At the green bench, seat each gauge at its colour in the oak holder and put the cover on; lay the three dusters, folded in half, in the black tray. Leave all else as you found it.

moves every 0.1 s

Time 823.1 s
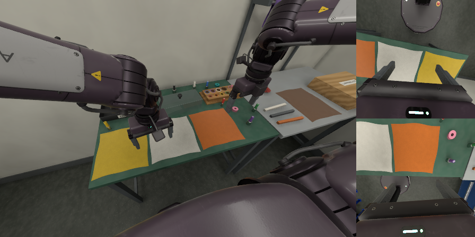C548 R558589342500600500593500537110e596503278 L474600310500600500407500462110e434489253

R499499498 L499499499
R499497498 L500497499
R500491499e499492502 L500491498e501493502
R500483499e499483502 L499483498e501484502
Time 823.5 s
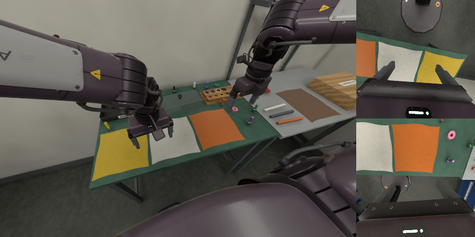C548 R558588342500600500593500537110e596504277 L474600310500600499407500462110e434490252

R499477498e499478502 L499477498e501479501
R499473498e498477500 L499474498e501479499
R500475498e498479501 L500476499e501480500
R500479498e499480502 L500480499e501482502
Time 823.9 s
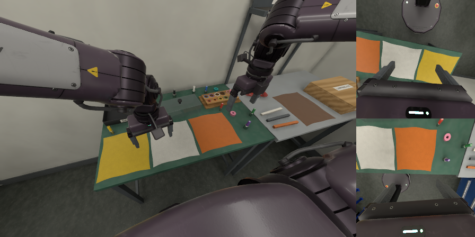C548 R558587342500600500593500537110e596503277 L474598310500600500407500462110e434490252

R499480499e499481503 L500481499e501482503
R499480499e499480503 L499480499e501481502
R500480498e499480502 L499479498e501480501
R500480498e499480502 L499480498e501481502
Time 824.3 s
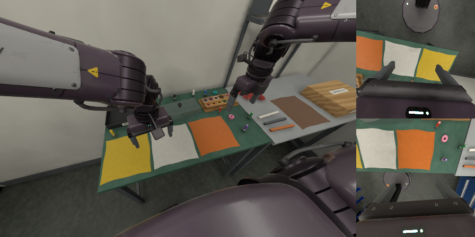C548 R558587342500600500593500537110e596502277 L474599310500600500407500462110e434488251

R499484498e500482504 L500485498e501483505
R499492498e501489505 L500493498e501490506
Re500497503
hold
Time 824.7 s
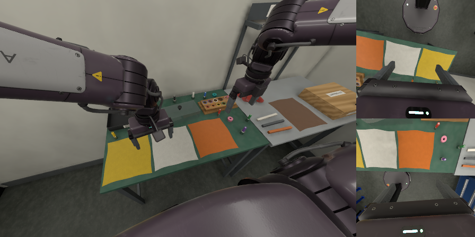C548 R558589341500600499593500538110e596503278 L474601310500600499407499462110e434489253

hold
hold
hold
B503497497
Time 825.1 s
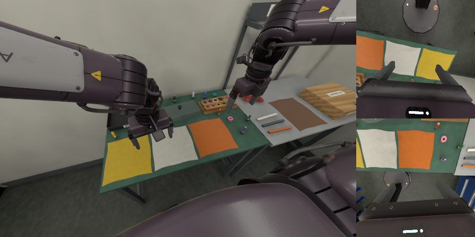C548 R558588342500600500593500537110e596503278 L474600310500600500407500462110e434489253

B508491492
B514484486
B520476479
B526469472
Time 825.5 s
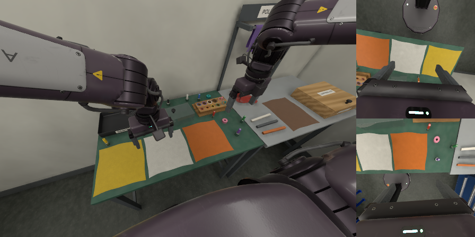C548 R559588342500600500593500537110e595503278 L474600311500600500407500462110e434489252

B531464468
B535459463
B538454460
B541451457
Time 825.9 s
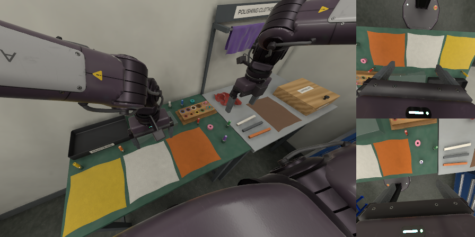C548 R559588342500600500593500537110e594503276 L474600310500600500407500462110e433489249

B542450455
B542448454
B542448455
B541450456
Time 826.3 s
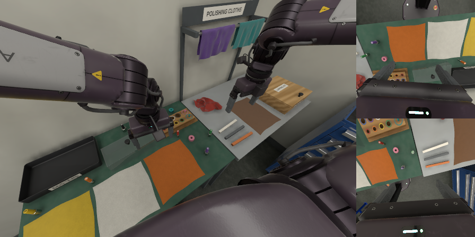C549 R559588341500600500593500537110e597503277 L474600310500600499407500462110e435489252

B539453458
B537456461
B533461465
B528467470
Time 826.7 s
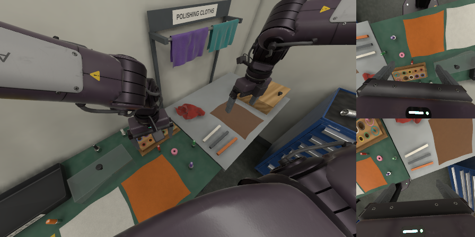C549 R558589341500600499593500537110e594503275 L474600309500600499407499462110e432489248

L498499497 B523473475
B518480482
B512487488
hold
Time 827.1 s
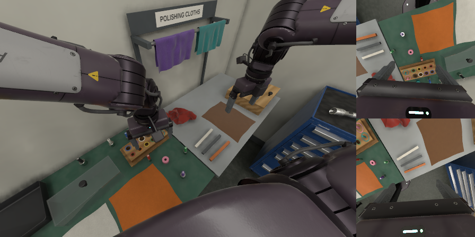C549 R558588341500600499593500537110e595503276 L473600309500600499407499462110e433489250

hold
hold
hold
hold
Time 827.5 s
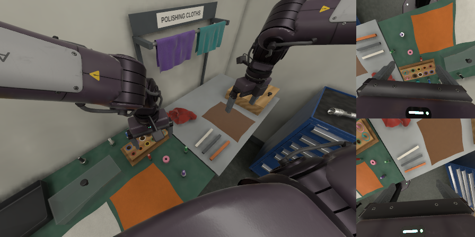C548 R558588342500600500593500537110e597503278 L474600310500600500407500462110e435489253

hold
hold
R499499498
hold
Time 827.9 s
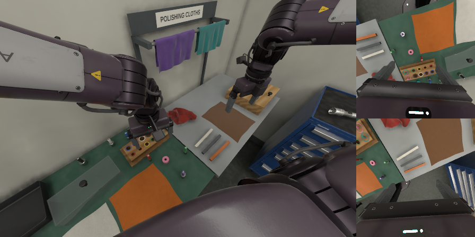C549 R558589341500600499593500537110e596503277 L474600310500600499407499462110e434489252

hold
L496501498500498500500
L492504498500495500496
L487506498500493500500
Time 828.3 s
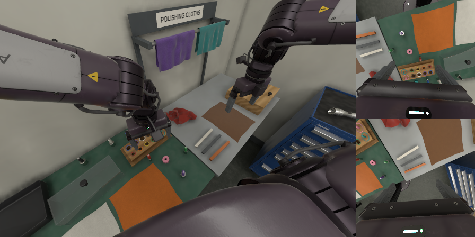C548 R558588342500600500593500537110e596503278 L471601310500600500409500458110e433489253

L484506497500490500493
R499499498 L482507496500487500500
L481508496500486500489
L480508496500485500500e482507505
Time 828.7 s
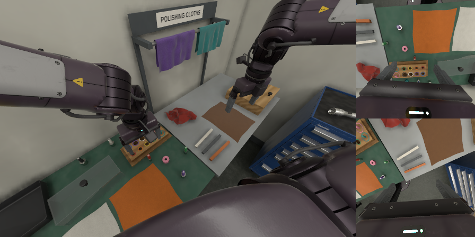C548 R558588342500600500593500537110e596503277 L464605309500600499419499441099e428490253

L480508496500483500497e477510506
L481508496500483500500e480509505
L482507496500483500500e481509504
L484506496501483500500e482509503
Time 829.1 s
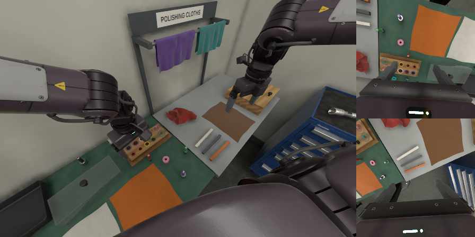C548 R558588342500600500593500537110e596503277 L456609308500600499438500422096e419494255

L484506496501483500495e482510503
L484506495500483500500e483510503
L485506495500484500500e482511503
L485506496500484500500e480514503
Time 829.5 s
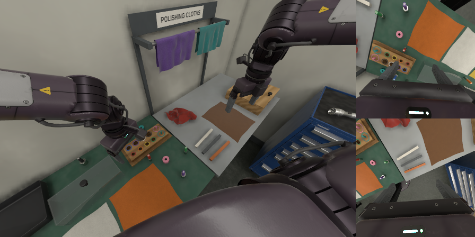C548 R558589342500600500593500537110e596503277 L449612306501600500460500408091e410499255

L485506496500483500495e479515502
L486505495500483500500e483512500
L486504495500483500500e487509499
L486505494500483500500e485511499
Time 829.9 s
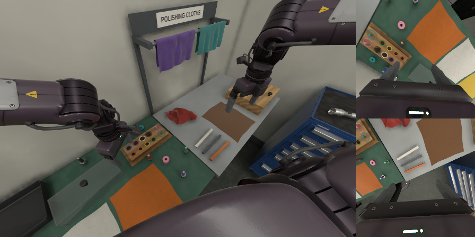C548 R559589342500600500593500537110e597503277 L443614305501600499486499401086e402504255

L486505494500484501496e483515500
L487505495500484500500
L487504495500483500500
L487504494500483500500e487511496
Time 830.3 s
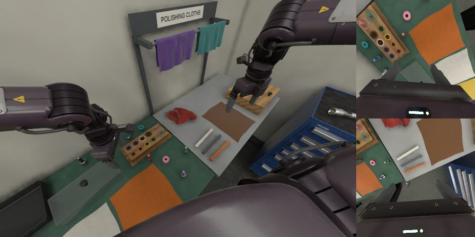C548 R559588342500600500593500537110e597503277 L438616303501600499508499400082e395509253

L487504494500483500496e483516496
L487504494500483500500e485513496
L486504494500483500497
L487504493500484500500
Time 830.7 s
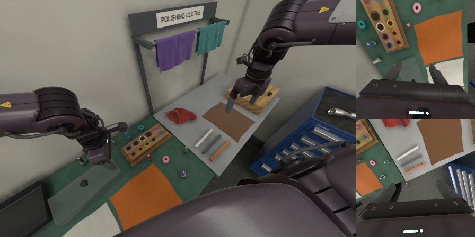C548 R559589342500600500593500537110e597503277 L432619301501600499537499407075e388514251

L488504493500484500500e489511494
L488504494500483501500
L487504493500483500496
L487504493500483500500e488512492
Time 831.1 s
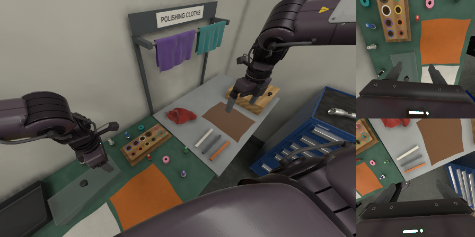C548 R559589342500600500593500537110e597503277 L426620299501600500560499420071e383518247

L487504493500484500500e486517492
L487503493500484500500
L487503493500483500496
L488503492500483500500
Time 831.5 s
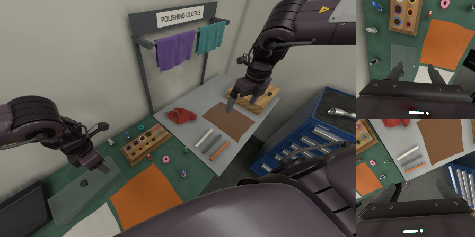C548 R559588342500600500593500537110e597503277 L421622296501600500578499438067e378523243

L488503492500483501497
L488503492500483501500
L488503492501483500500
L487503491501484500500
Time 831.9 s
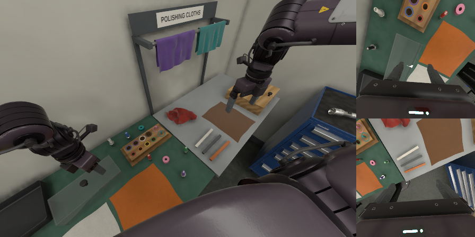C548 R559589342500600500593500537110e597503277 L415624293501600501592500461064e375526238

L487503491500484500496
L487503491500483500500
L487503491500483500497
L487503490500483500500
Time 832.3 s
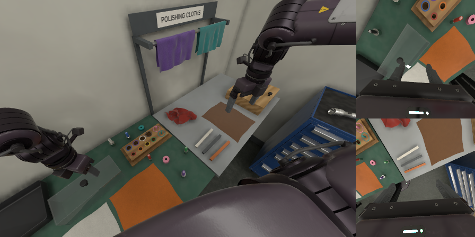C548 R559588342500600500593500537110e597503278 L410625290501600501599499486057e372530232

L487503490500483500500e496504488
L487503490500484500500e497503488
L487502489500484500495
L486503488500483500500
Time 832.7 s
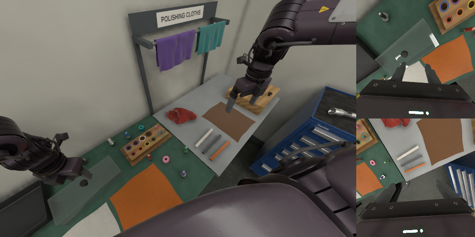C548 R559588342500600500593500537110e597503278 L404626285501600501599499511052e370532225

L486503488500483500497
L485502488500483500500
L484502487500483500496
L484503486500484500500
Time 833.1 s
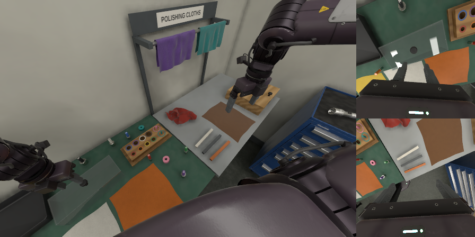C548 R559588342500600500593500537110e597503278 L397628280501600501593499537045e368537217

L484503485500485501497
L485502486500486501500
L486502487500487500500
L486502489500489500500
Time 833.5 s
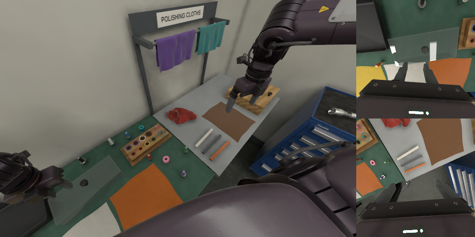C548 R559588342500600500593500537110e597503278 L390629275501600501583499556042e367542208

L488502490500492500500
L494501493500496500500
L499500497500499500497
L501499499500500501497
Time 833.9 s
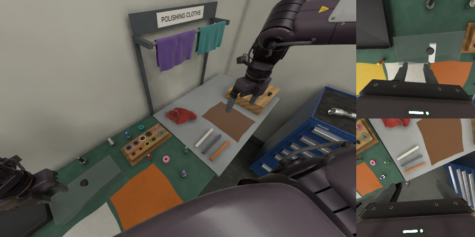C548 R559588342500600500593500537110e597503278 L388630273501600501580499560042e367545204

L501499499500500501497
hold
hold
L500500499
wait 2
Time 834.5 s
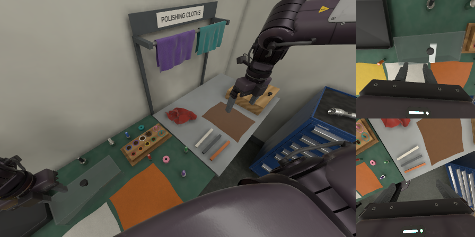C548 R559588342500600500593500537110e597503278 L387630273500600501580499560039e367544204

hold
hold
hold
L501498499
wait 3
L500500498
L499501499500498499500
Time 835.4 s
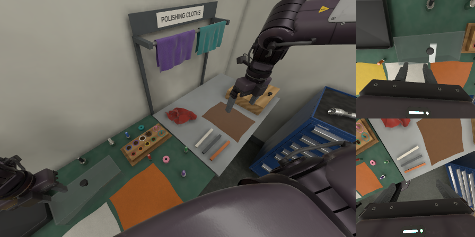C548 R559588342500600500593500537110e597503278 L388630273500600501580499560039e367544204

L497503499500494497500
L494506499500491496500
L491509497500488495500
L488512495501484494500
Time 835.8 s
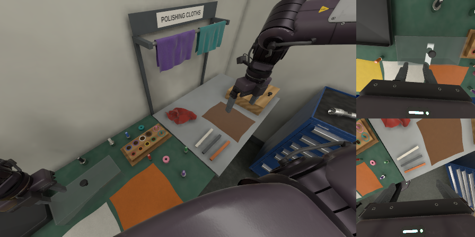C548 R559588342500600500593500537110e597503278 L385632273506600501571495570039e367547202

L483514492501480493500e501517486
L477516487499477493500e502516484
L471518481498474494500
L466518475499472495500
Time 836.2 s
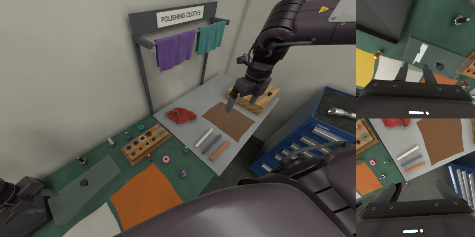C548 R559588342500600500593500537110e597503278 L375640268515599504542490590039e369553194

L461517466498470496500e509510473
Re499499503 L457516457497469497500e510503475
L454513449496468499500e510498474
L449510438494466501500e512495473
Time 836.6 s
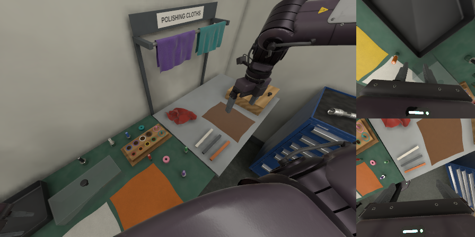C548 R559589342500600500593500537110e597503278 L356647250517598508495493600039e374556182

L452503435494470502500e513491477
Re498499502 L457498435495473504500e512488480
L461493436495475505500e513486481
L465488440495478506500e511486486
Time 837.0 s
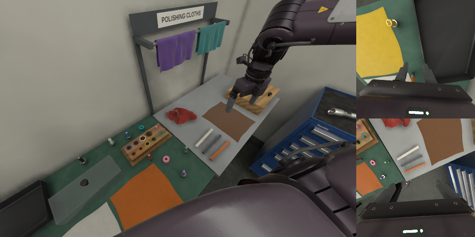C548 R559588342500600500593500537110e597503278 L336647222510599506454499589039e380551172

L471485447495481506500e510487488
L477485456496485505500e507487493
L483487466497489504500
L489490477497493503500
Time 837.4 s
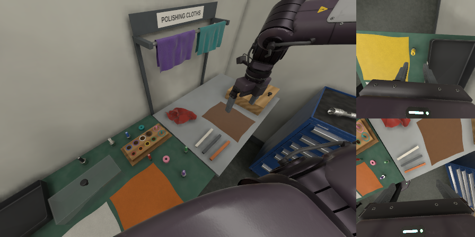C548 R559588342500600500593500537110e597503279 L324641202502600502434500575039e383545168

L496494488498496502500
hold
L501499499
hold
hold
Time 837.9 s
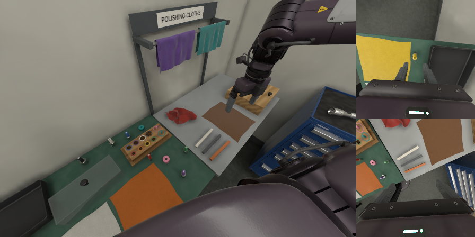C548 R559588342500600500593500537110e597503279 L322640199500600500431500572039e384545167

hold
hold
L502499500
hold
L502499500
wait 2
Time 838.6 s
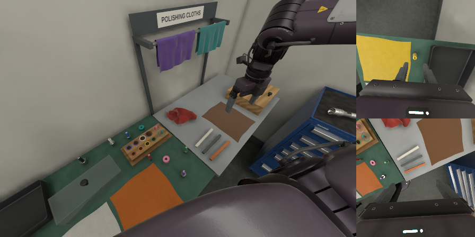C548 R559588342500600500593500537110e597503279 L323640199500600500431500573039e384545167

L502504499
L502510498500500500496
L502517498
L502522499500500500493
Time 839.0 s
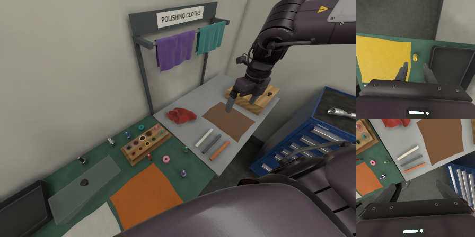C548 R559588342500600500593500537110e597503279 L323644199500600500431500573039e383545168

L502524499
L502524499
L502523499501500501497
L501520499501500501496
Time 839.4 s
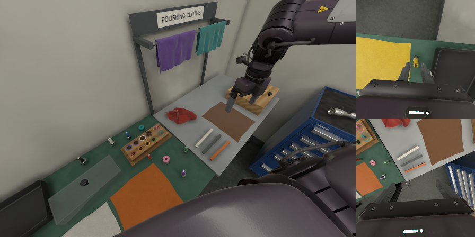C548 R559588342500600500593500537110e597503279 L323656199500600500431500573029e381547171

L501515499
L501510500
L501505500
hold
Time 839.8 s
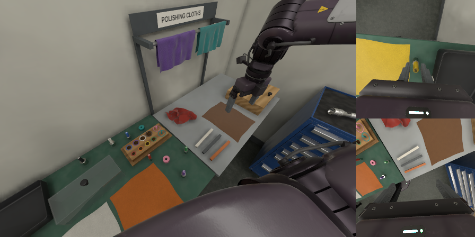C548 R559588342500600500593500537110e597503278 L323661199500600500431500573028e379548173

hold
L501498499500500500472
hold
hold
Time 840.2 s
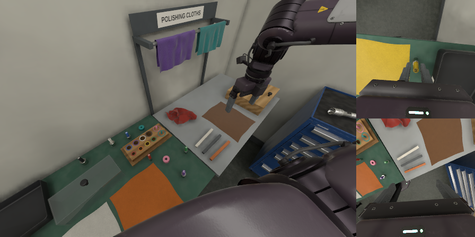C548 R559588342500600500593500537110e597503279 L323661199500600500431500573018e379548173

hold
hold
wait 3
L502493500
L502487500
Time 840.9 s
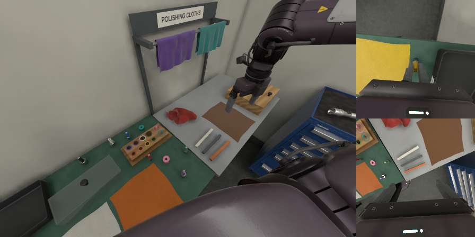C548 R559588342500600500593500537110e597503279 L323660199500600500431500573014e380548172

L501480499
L501473500
L503466504
L506464510e506497493
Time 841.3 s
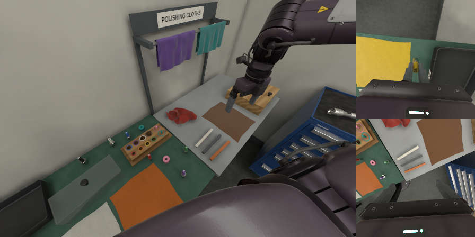C548 R559588342500600500593500537110e597503279 L324649200500600500431500573014e383545169

L509468522e504499495
L513476533e499495502
L515486538e493493510
L517494542e490495514
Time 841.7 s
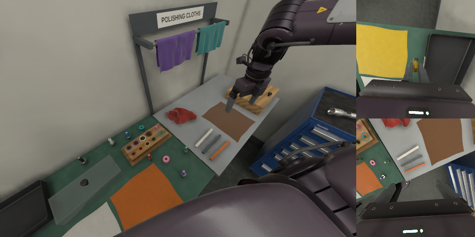C548 R559589342500600500593500537110e597503279 L328638213500600500431500573014e383543169

L517498543e489503514
L517499542
L516498542
L517498542
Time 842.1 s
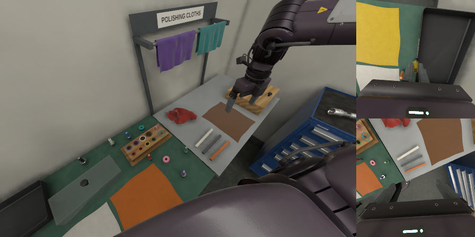C548 R559589342500600500593500537110e597503278 L336638232500600500431500572014e378546176

L517498542
L517498542
L518498542
L518498540
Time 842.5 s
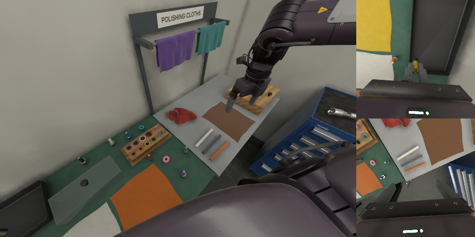C548 R559589342500600500593500537110e597503278 L343638251500600500431500572014e372551185

L516499531
L513499523
L512498520
L513498522
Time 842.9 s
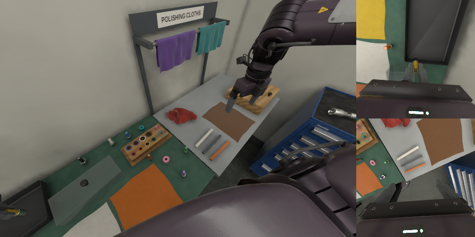C548 R559589342500600500593500537110e597503278 L349638262500600500431500573014e369555194

Re499500501 L518499529e493502526
L522499535e492498532
L526497542e493498538
L528498539500501500500e494497538
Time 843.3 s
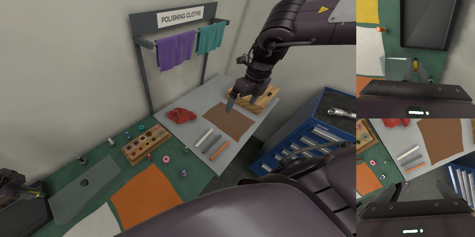C548 R559588342500600500593500537110e597503278 L358637277500600500431500573014e367556206

L529499535e497495536
Re499499503 L529497535e500490537
Re499501503 L530499533e502486539
L531499533e505483540
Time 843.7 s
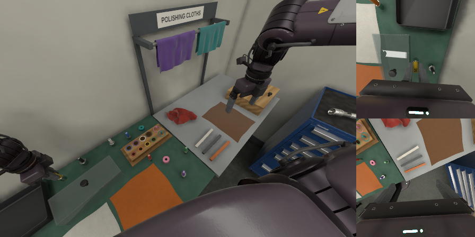C548 R559589342500600500593500537110e597503278 L369638291500600500432500573014e366552222

L532498532e508482542
L533498531e510483540
L534499530e512488539
L535500528e513495536
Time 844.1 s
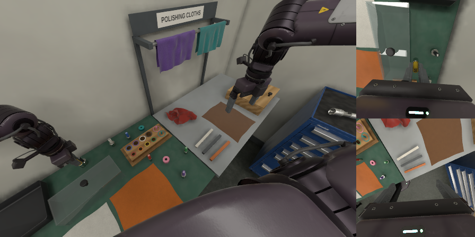C548 R559589342500600500593500537110e597503277 L385637307500600500432500573014e370544238

L537499526e515498536
L538500525e518494536
L538500524e520494535
L538499523e521498533
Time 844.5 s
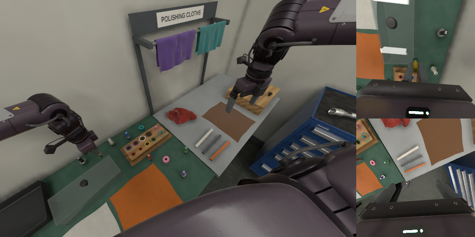C548 R559588342500600500593500537110e597503277 L402637319500600500432500573014e378542253

L540499521
L540500520
L540500518
L541500518
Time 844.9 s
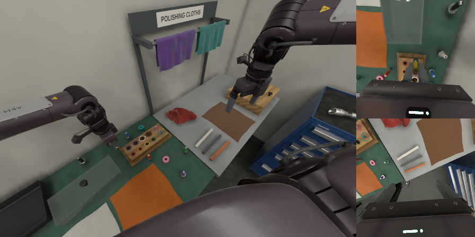C548 R559588341500600500593500537110e597503277 L420637328500600500432500573014e387543266

L541500518
L541500517e531502526
L540500516e533499524
L537501515e537496523
